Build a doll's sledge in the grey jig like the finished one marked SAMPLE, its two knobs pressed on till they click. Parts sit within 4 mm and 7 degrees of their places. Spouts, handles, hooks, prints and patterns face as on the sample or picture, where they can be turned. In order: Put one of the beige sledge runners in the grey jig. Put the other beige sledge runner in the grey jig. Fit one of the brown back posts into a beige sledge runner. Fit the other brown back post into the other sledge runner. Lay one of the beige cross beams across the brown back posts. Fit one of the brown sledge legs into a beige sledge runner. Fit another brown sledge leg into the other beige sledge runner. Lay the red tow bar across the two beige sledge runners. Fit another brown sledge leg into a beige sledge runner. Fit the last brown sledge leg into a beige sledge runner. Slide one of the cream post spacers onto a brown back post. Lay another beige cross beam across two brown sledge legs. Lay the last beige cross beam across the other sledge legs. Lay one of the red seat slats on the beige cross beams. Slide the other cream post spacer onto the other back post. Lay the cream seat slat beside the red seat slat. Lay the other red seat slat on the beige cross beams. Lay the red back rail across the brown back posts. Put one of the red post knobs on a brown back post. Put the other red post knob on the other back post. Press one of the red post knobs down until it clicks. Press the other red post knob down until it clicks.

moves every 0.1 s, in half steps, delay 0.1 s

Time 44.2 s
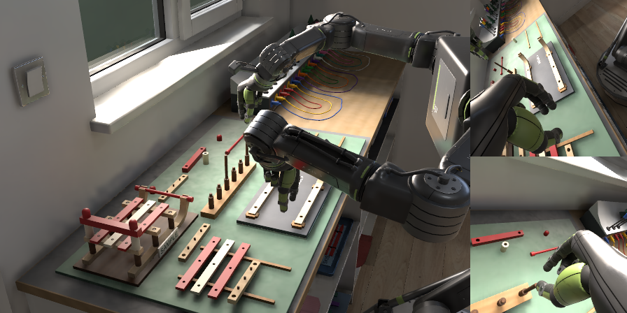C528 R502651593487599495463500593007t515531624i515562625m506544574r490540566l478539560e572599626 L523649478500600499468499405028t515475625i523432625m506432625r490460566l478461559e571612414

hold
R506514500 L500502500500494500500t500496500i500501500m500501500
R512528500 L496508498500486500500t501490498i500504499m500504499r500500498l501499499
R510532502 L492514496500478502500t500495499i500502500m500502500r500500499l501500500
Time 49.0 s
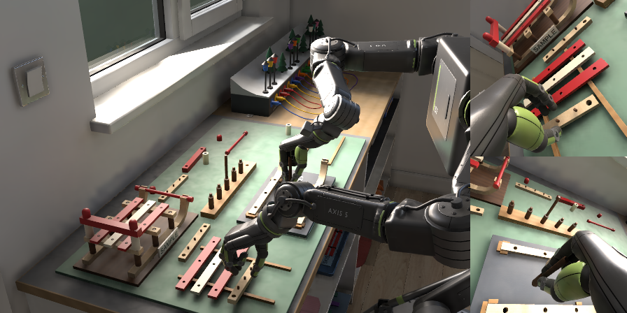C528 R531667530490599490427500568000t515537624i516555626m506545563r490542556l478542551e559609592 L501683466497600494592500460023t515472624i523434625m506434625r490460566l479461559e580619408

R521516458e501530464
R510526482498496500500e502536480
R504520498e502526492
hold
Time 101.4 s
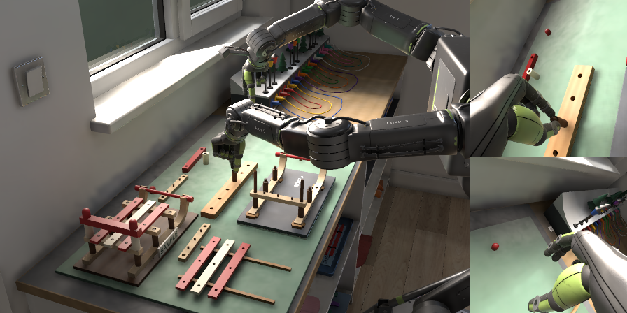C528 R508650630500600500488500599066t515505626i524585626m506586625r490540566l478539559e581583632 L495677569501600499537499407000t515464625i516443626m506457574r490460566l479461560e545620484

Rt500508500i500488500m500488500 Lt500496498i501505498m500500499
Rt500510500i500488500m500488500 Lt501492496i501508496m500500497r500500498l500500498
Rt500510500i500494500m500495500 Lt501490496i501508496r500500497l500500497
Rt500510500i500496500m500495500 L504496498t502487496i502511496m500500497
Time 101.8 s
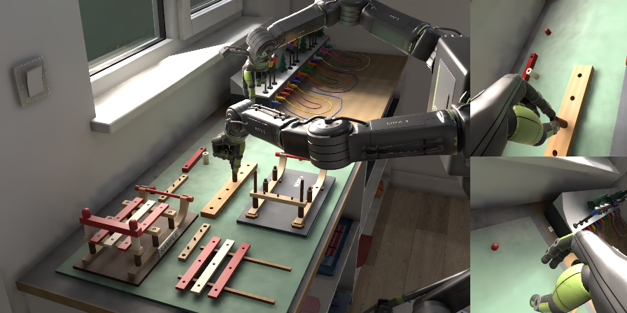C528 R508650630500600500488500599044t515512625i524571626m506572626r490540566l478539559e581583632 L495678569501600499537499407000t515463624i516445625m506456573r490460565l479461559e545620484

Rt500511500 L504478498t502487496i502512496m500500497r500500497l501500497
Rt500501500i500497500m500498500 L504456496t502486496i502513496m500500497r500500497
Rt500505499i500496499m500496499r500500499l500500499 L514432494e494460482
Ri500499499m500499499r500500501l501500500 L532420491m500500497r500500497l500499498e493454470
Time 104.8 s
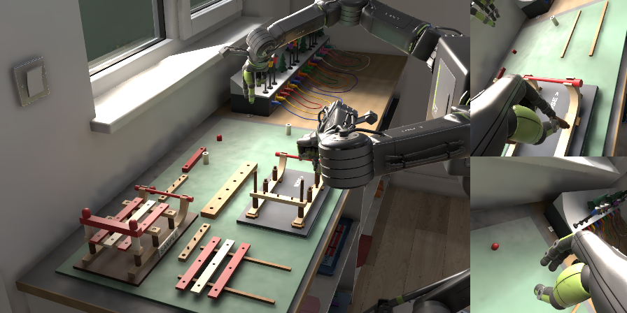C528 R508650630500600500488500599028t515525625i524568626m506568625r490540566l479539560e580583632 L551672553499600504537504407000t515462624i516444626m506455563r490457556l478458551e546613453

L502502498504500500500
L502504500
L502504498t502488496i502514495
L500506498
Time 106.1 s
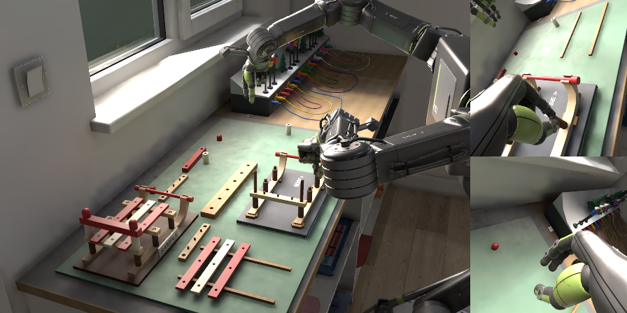C528 R508649630500600500488500599028t515525625i524568626m506568625r490540566l479539560e580583632 L551675553498600508536508407000t515461624i516444626m506455563r490457556l478458551e547618451

L502516496
hold
hold
R492508508500498500500 L502508496
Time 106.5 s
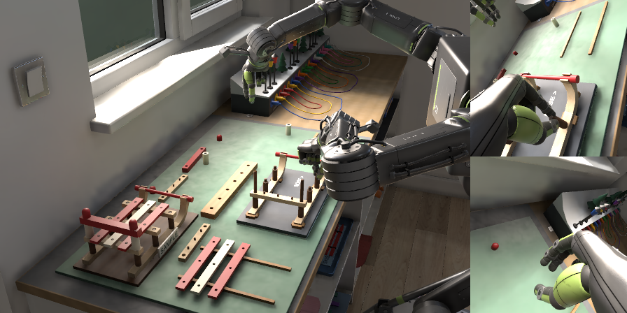C528 R508649630500600500488500599028t515525625i524568626m506568625r490540566l479539560e580583632 L551675553497600509536509407000t515461624i516444626m506455563r490457556l478458551e548618451

R484522520500494500500 L502502498500500500500t502492497i502511496
R473536531500488500500 Lt501497499i501504499
R467544541500484502500 Lt500501500i500499500
R463552547500482502500 L502502498t500503500i500497500
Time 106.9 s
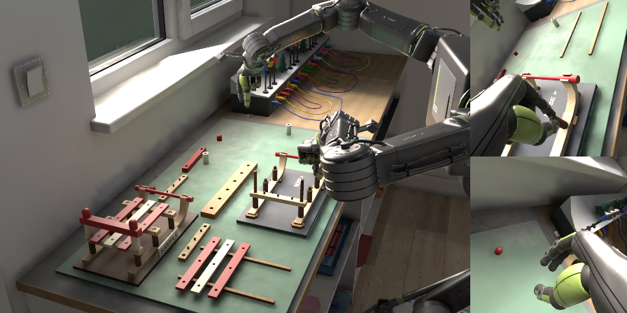C528 R503656635500600500481500598028t515525625i524568626m506568625r490540566l479539560e579586632 L551675553497600509536509407000t515462624i516444626m506455563r490457556l478458551e548618451

R459558551502482502500 L502500498t500505500i499495500
R461554547502482502500 L502484498t500507500i499494499m500501505r500500503l500502504
R467544539500484500500 L498464494500498500500t500508500i499493499m500501504r500501504l500501503e498472498
R477532528500488502500 L488450476498490500500t500509500i499491499m500501508r500503505l501503504e502462482
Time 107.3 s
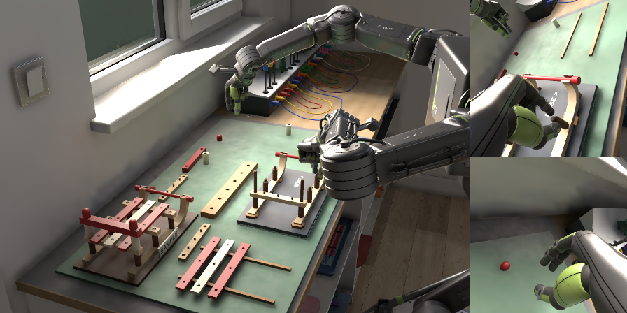C528 R494668646500600500468500595028t515525625i524568626m506568625r490540566l479539560e576596631 L551673553498600508536509407006t515468624i515438626m506456565r490458558l478459553e548618451

R486520518502492502500 L479446454498480498500m500500504r500502505l501501504e511462464
R494508508 L469448435498472498500i500496500m500499504r500501505l501501504e519464446
L462454425496468498500m500500502e523466442
R500496498 L458458421496468498500m500500502r500500502l500500502e529466445
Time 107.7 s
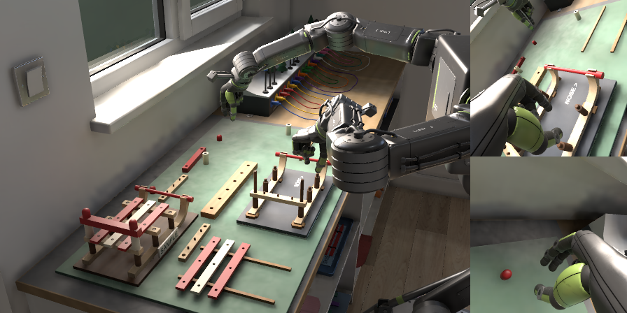C528 R491672650500600500463500593028t515525625i524568626m506568625r490540566l479539560e574600630 L545662542497600506552507415017t515475624i515431625m506456571r490460564l479461558e550609443

L460460421494468498500i500501500m500500502r500500502
L460456423494466498500m500500502l500500501
L460460423496466496500m500500502
L463464431496470496500
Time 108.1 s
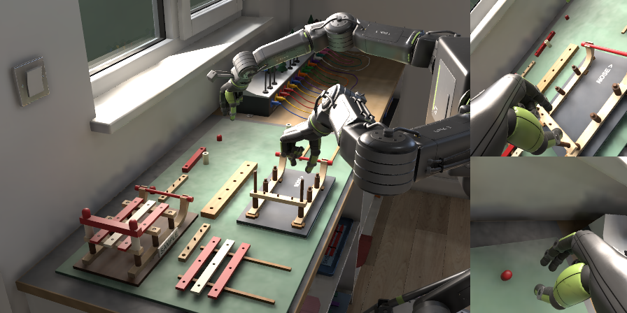C528 R491672650500600501464499593028t515525625i524568626m506568625r490540566l479539560e574601630 L535654525498600502572503431017t515475624i515431625m506456573r490460566l479461559e556603431

L467470441496474498500
L477482458496482500500
L489494474498490500500
L496500488
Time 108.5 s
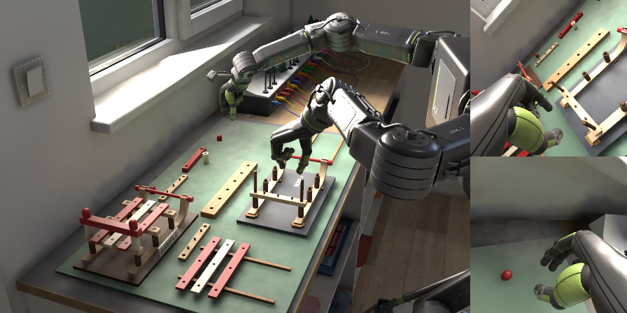C528 R491672650500600501464499593028t515525625i524568626m506568625r490540566l479539560e574601630 L528649513500600500583500444017t515475624i515431625m506456574r490460566l479461559e562600424

L500500496500498500500
hold
hold
B500501500
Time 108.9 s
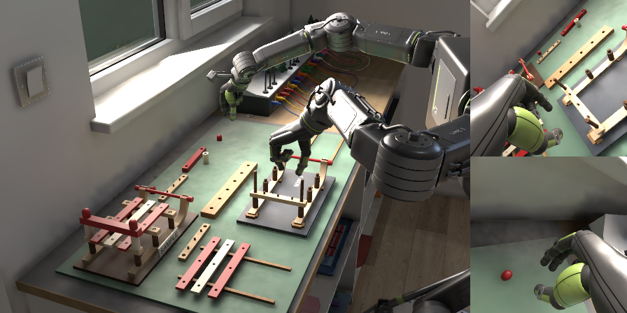C528 R491672650500600501464499593028t515525625i524568626m506568625r490540566l479539560e574601630 L528649512500600500584500445017t515475624i515431625m506456574r490460566l479461559e562600423

B502507500
B505519500
R500496494500500500500 B508533501
B510544501
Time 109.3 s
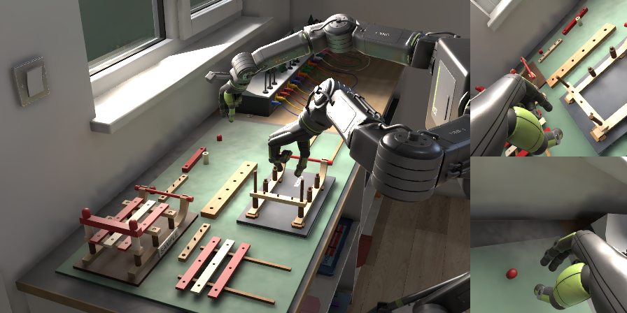C528 R489673646499600500464500593028t515525625i524568626m506568625r490540566l479539560e573601626 L526649509500600499583500445017t515475624i515431625m506456574r490460566l479461559e561600419

B512552501
B513556501
R504498504 B514557502
B513553501
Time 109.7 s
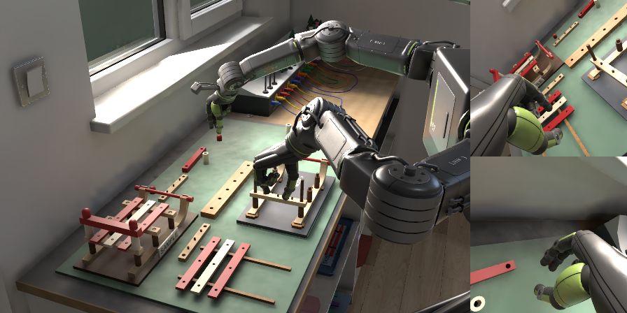C528 R480672621500600500463499593028t515525625i524568626m506568625r490540566l479539560e564601605 L517649484500600500584500445017t515475624i515431625m506456574r490460566l479461559e554600398

B511545501
B508535501
B505523501
B502510500
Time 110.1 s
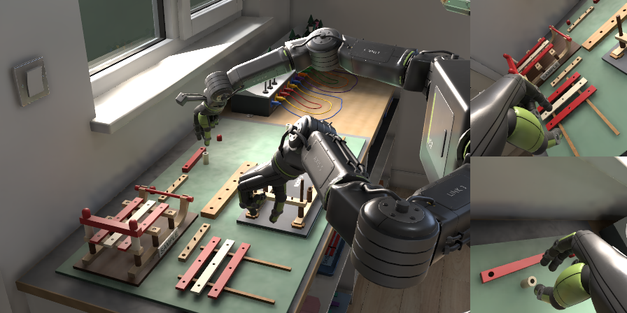C528 R472672602500600501463499593028t515525625i524568626m506568625r490540566l479539560e557601585 L510649465500600500584500446017t515475624i515431625m506456574r490460566l479461559e546600378

hold
hold
hold
hold
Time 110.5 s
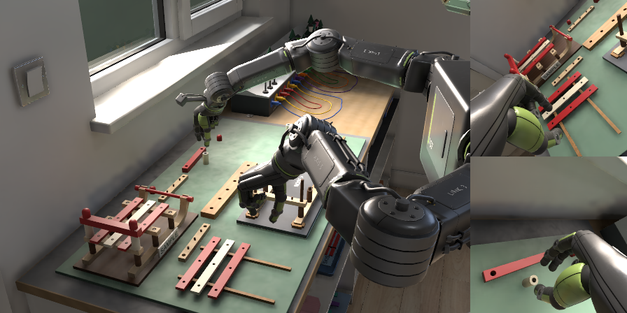C528 R473673603500600500463500593028t515525625i524568626m506568625r490540566l479539560e556601583 L510649466500600499584500445017t515475624i515431625m506456574r490460566l479461559e545600376

hold
hold
hold
hold
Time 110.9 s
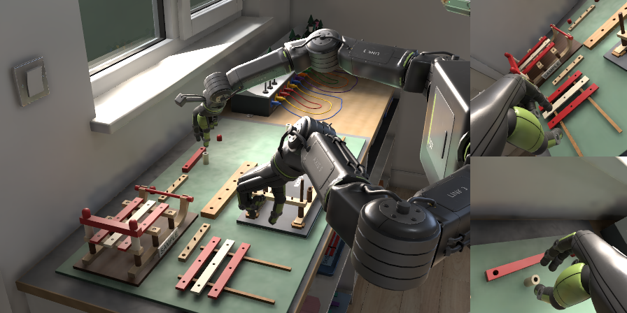C528 R472672602500600500463500593028t515525625i524568626m506568625r490540566l479539560e556601583 L510649465500600500584500446017t515475624i515431625m506456574r490460566l479461559e545600375

R506512506
R508528510
R506534508
R502528502
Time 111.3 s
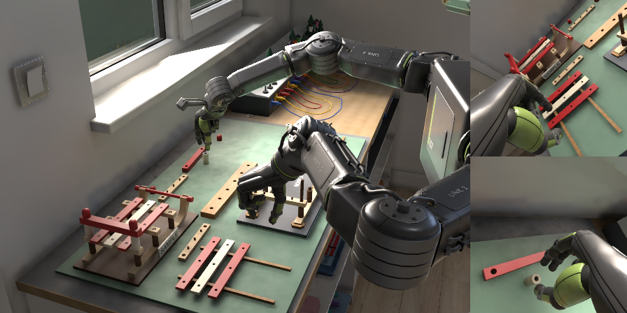C528 R473677604500600500463500593028t515525625i524568626m506568625r490540566l479539560e556603583 L510649465500600500584500446017t515475624i515431625m506456574r490460566l479461559e545600375

R502516498
hold
hold
hold
R502510500
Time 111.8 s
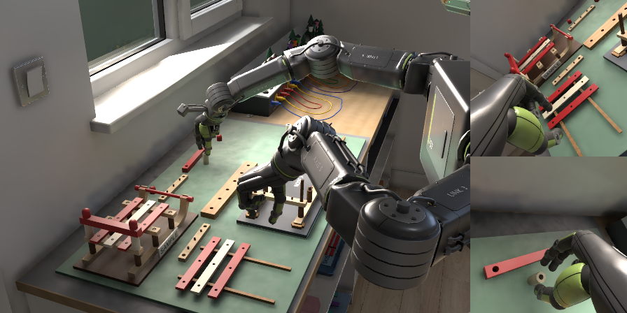C528 R473680603500600500463500593028t515525625i524568626m506568625r490540566l479539560e555605583 L510649465500600500584500446017t515475624i515431625m506456574r490460566l479461559e545600375

R502522500t500507500i500494500m500495500
R502524500
R502520500t500507500i500494500m500495500
R502512498t500506500i500494500m500495500
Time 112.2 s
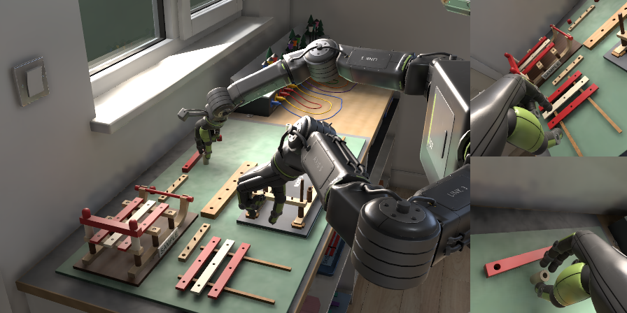C528 R473684604500600500463500593019t515530625i524564626m506565626r490540566l479539560e555607582 L510649465500600500584500446017t515475624i515431625m506456574r490460566l479461559e545600375

Rt500506500i500494500m500495500
Rt500506500i500493500m500495500
Rt500503499i499497499m500499499
Rt500507497i499496498m500498498r500500499l500500499
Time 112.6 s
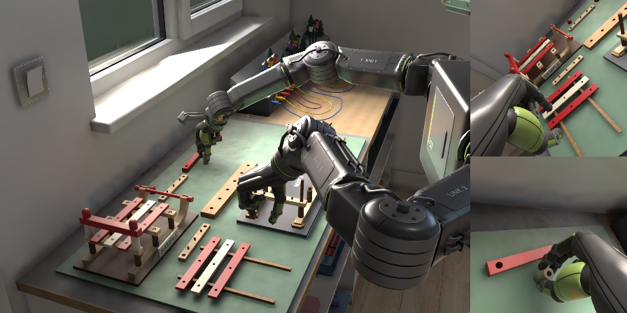C528 R473686604500600500463500593010t515534626i524559626m506560626r490540566l479539560e554609581 L510649465500600500584500446017t515475624i515431625m506456574r490460566l479461559e545600375

R502496498t501512495i498495497m500496497r500500497l500500497
R506482492t502514495i499494498m500494498l501500497
R512468480r500500497
R523462460i499493498r500500497l501501497
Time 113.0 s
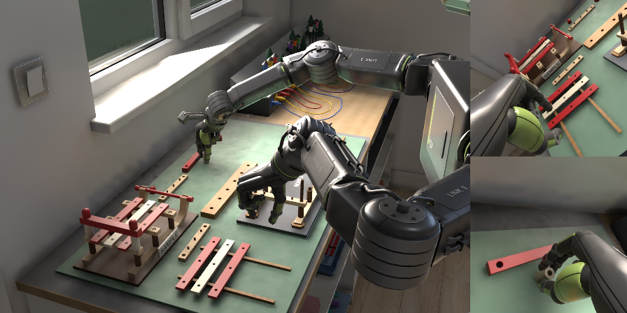C528 R473685603500600500463500593009t515536624i524559626m506560625r490540564l479539557e555607582 L510649465500600500584500446017t515475624i515431625m506456574r490460566l479461559e545600375

R533462441
R538460427r500500497
R542458421r500500497l500500498
R544456417
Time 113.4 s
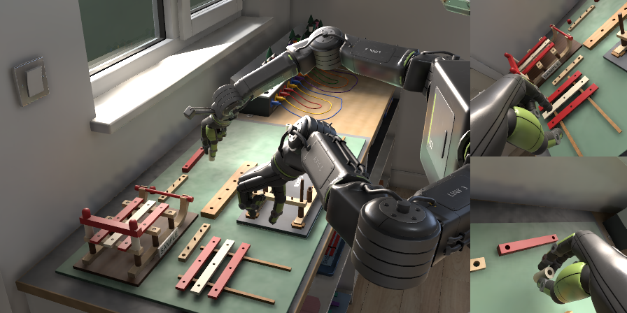C528 R479677591499600500463499593008t515536624i525559626m506560625r490540561l479540555e558599585 L510649465500600500584500445017t515475624i515431625m506456574r490460566l479461559e545600375

R544456417m500494497r500501497l500500498
R542456417
R544456417e496462482
R544456415t501512497r500501499l500501499
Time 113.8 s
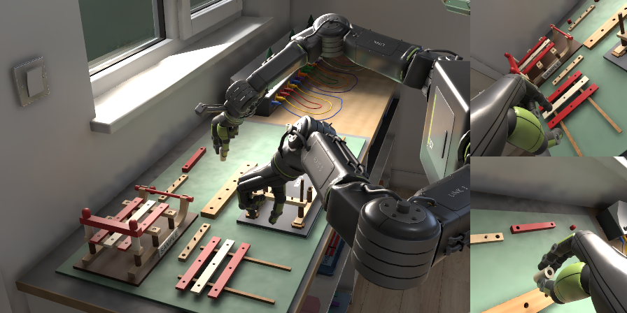C528 R488668572499600500463499593008t515536624i525559626m506560625r490541558l479540552e559591585 L510649465500600500584500446017t515475624i515431625m506456574r490460566l479461559e545600375

R544456415
R542456417
R542456417t502512496r499501499l500501499
R544456417
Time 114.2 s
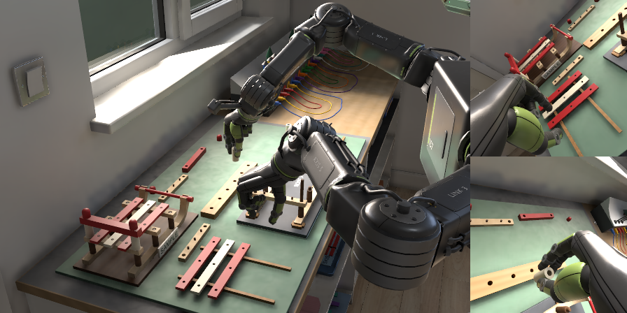C528 R497658554499600500463499593008t515536625i525558626m506560625r490541557l478541552e558583580 L510649465500600500584500445017t515475624i515431625m506456574r490460566l479461559e545600375

R544458421
R537468429
R531480441
R521500462
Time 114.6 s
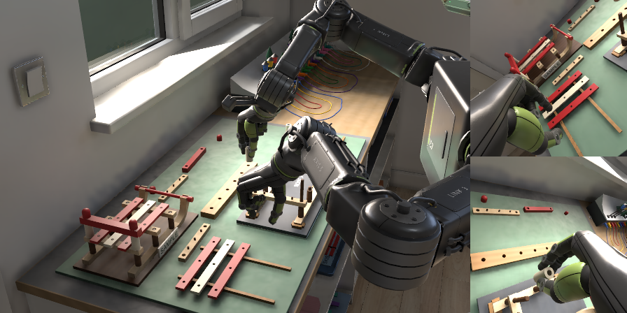C528 R505650536499600500463499593008t516536625i525558626m506560625r490542556l478542551e555578572 L510649465500600500584500446017t515475624i515431625m506456574r490460566l479461559e545600376

R510518484
R504516496
hold
hold
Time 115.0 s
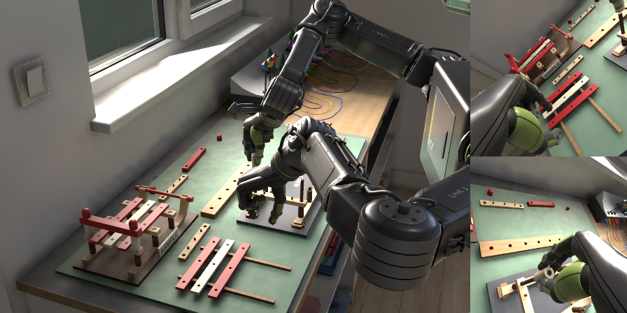C528 R508652530500600500463500593008t516536625i525558626m506560625r490542556l478542551e553578569 L510649465500600500584500445017t515475624i515431625m506456574r490460566l479461559e545600376

R502498502
hold
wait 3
R502502502
R502504502502500502500
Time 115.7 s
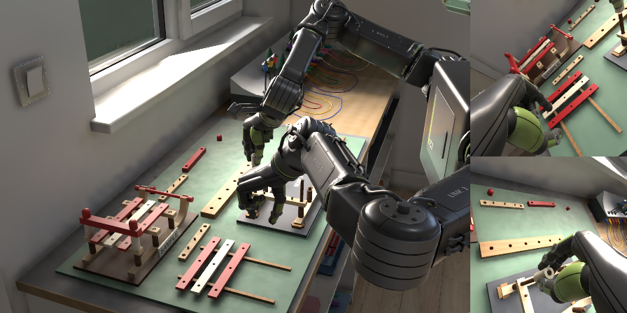C528 R508652531500600500463500593008t516536625i525558626m506560625r490542556l478542551e553579569 L510649465500600500584500446017t515475624i515431625m506456574r490460566l479461559e545600375

R504506500502500504500
R504506498
R502506500500500502500
R502504502
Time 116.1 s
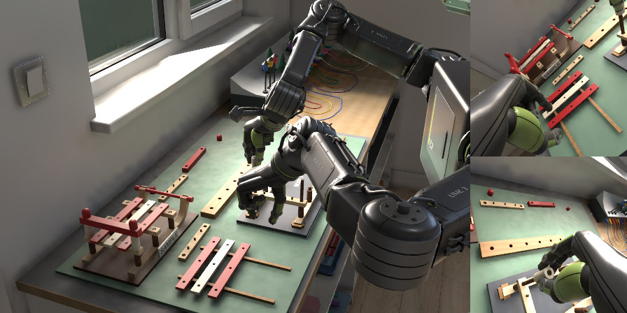C528 R508653530498600501463498593008t516536625i525558626m506560625r490542556l478542551e553579569 L510649465500600500584500446017t515475624i515431625m506456574r490460566l479461559e545600375

R502506502
R502506502
R502504500
hold
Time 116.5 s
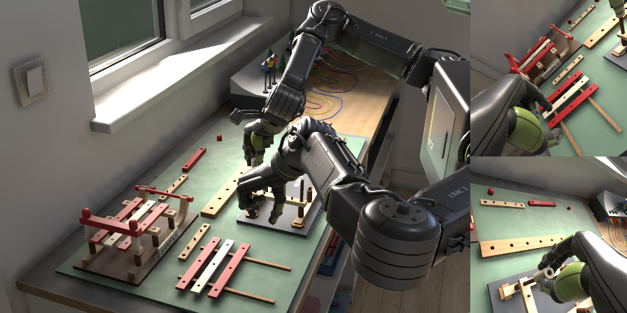C528 R508655531498600501463498593008t516536625i525558626m506560625r490542556l478542551e552580569 L510649465500600500584500446017t515475624i515431625m506456574r490460566l479461559e545600375

hold
hold
R502512502
R502526500i498492497m500495498r500501500
R502536500
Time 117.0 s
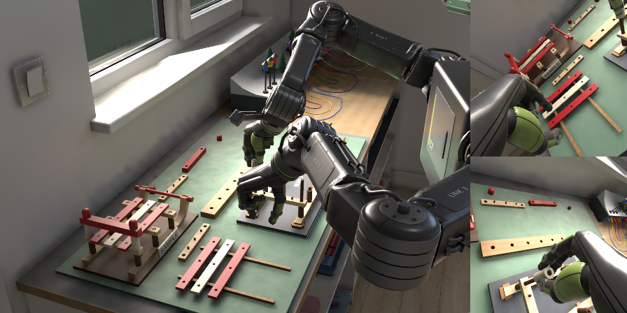C528 R508656531498600501463498593008t516536625i525558626m506560625r490542556l478542551e552581568 L510649465500600500584500446017t515475624i515431625m506456574r490460566l479461559e545600375

R502538500
R504534500
R504530500
R502524500
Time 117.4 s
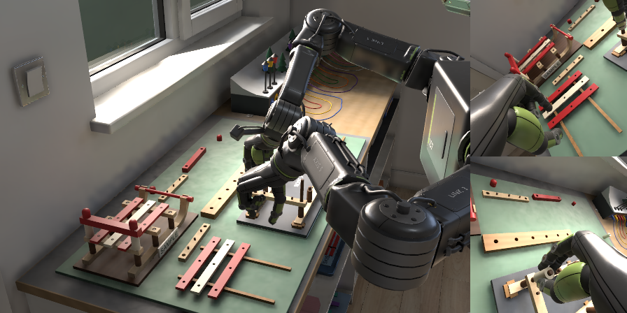C528 R508665530498600501463498593008t516535625i524558626m507560625r490543556l478542551e550585567 L510649465500600500584500446017t515475624i515431625m506456574r490460566l479461559e545600375

R502514502
R502506502
Re498496494
hold
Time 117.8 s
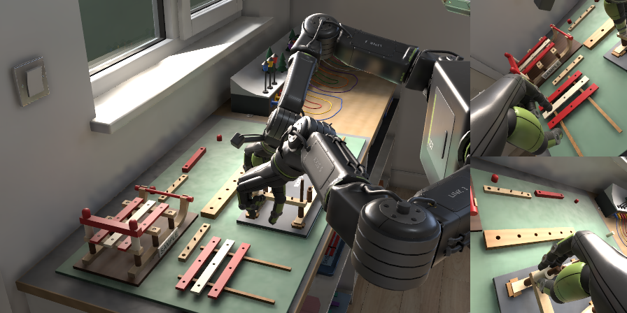C528 R508669530498600501463498593008t516535625i524558626m507560625r490543556l478542551e549588567 L510649465500600500584500445017t515475624i515431625m506456574r490460566l479461559e545600375

hold
Rt502509497i498495498m499496498
Rt501503499i499498499m500499499
Rt500499500i500501500m500501500
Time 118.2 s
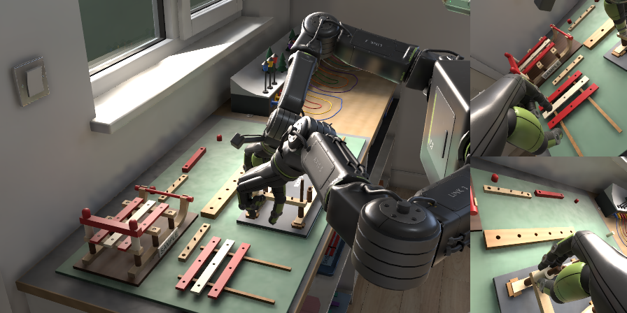C528 R508669530498600501463498593008t516535625i524558626m506560625r490543556l478542551e549587566 L510649465500600500584500446017t515475624i515431625m506456574r490460566l479461559e545600376

Rt500497500i501503500m501504500
Rt500495500i500505500m500505500
Rt500492500i500509500m500509500r500499502l501498504
Rt500494500i499506500m500505501r500498506l500499503
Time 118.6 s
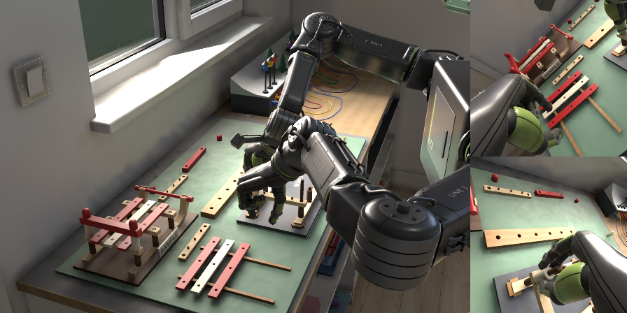C528 R508669530498600501463498593015t516532625i525561626m507563625r490543556l478542551e549587567 L510649465500600500584500446017t515475624i515431625m506456574r490460566l479461559e545600376

Rm500502501r500499504l501498506
Rm500499500l500499503
Rr500498503l500500503
R502494502i500499500r500498504l500500502
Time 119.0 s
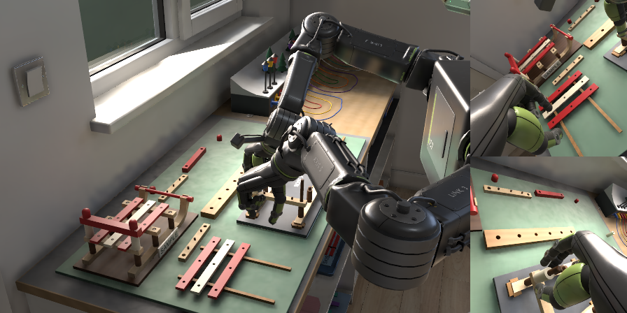C528 R508669530498600501463498593026t516526625i524567626m507568626r490541561l478540556e549587567 L510649465500600500584500446017t515475624i515431625m506456574r490460566l479461559e545600375

R502478502
R502460500t500501500l501500502
R502438502r500501501
R498422506502498500500r500501501l501500501
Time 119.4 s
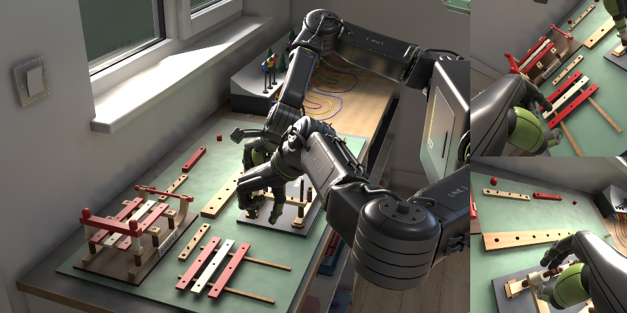C528 R508664530497600501463498593025t515526625i524567626m506567625r490539565l478540558e550584567 L510649465500600500584500446017t515475624i515431625m506456574r490460566l479461559e545600375

R476424517502490500500r500501501l500499501
R451442531500480500500t499498500i500502500m500501500
R435486541498474500500
R425526546500470500500
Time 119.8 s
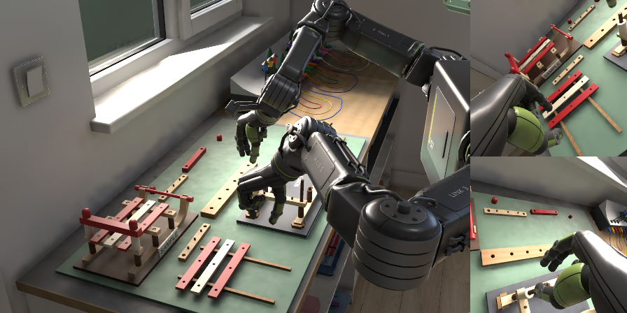C528 R502649534497600501456498590025t515527625i524567626m506567625r490540566l478539560e555577571 L510649465500600500584500446017t515475624i515431625m506456574r490460566l479461559e545600375

R425548548500468498500
R427554548500470500500
R427554546500470500500
R427554546500470500500
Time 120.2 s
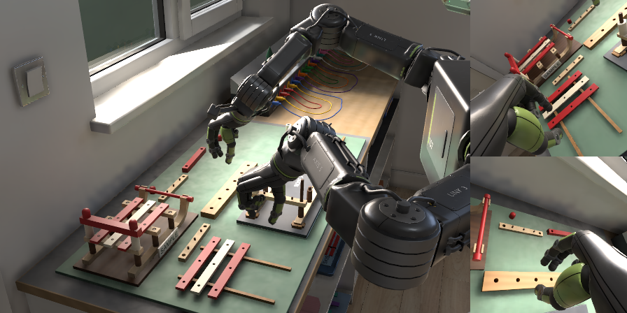C528 R486658545499600500437499577028t515525625i524568626m507568625r490540566l478539560e555585576 L510649465500600500584500446017t515475624i515431625m506456574r490460566l479461559e545600376

R427556546500470502500
R427556546500470502500
R427556544498470500500
R429554543498470500500
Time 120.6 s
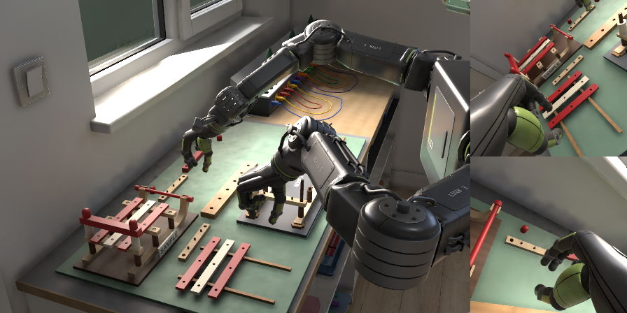C528 R469670556500600500421499561028t515525625i524568626m507568625r490540566l478539560e552595577 L510649465500600500584500446017t515475624i515431625m506456574r490460566l479461559e545600375

R435550539500474502500
R445544531500478502500
R464536521500484502500
R480528514500490502500
